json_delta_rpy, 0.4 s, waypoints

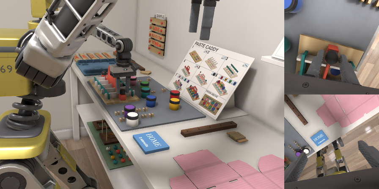R 420 -200 407, 0 0 -100, -19 -98 0, 110. L 314 283 66, 0 0 -100, -97 -24 0, 34. Base. Camera 131 -798 487, 23 90 -37, 97 -23 6

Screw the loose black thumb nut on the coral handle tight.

{"right": {"position": {"x": 0.0, "y": 0.0, "z": 0.1}}, "left": {"position": {"x": -0.7, "y": 0.2, "z": 0.3}, "rotation": {"roll": 0.0, "pitch": 0.1, "yaw": 50.2}}, "base": {"forward": -0.2, "left": 0.0, "turn_left": 0.0}}
